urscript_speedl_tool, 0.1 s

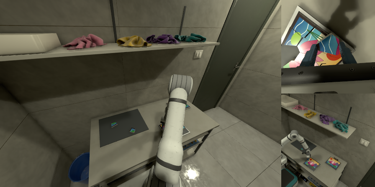R 236 764 550, 0 100 0, -91 -1 42, 50. Base. Camera 824, 0 56 83, 100 0 0

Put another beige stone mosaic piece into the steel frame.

speedl(in_tool([-0.076, -0.211, 0.014, -0.05, 0.03, 1.35]), a=5)
rq_move(151)
set_base([0.000, 0.000, 0.00])
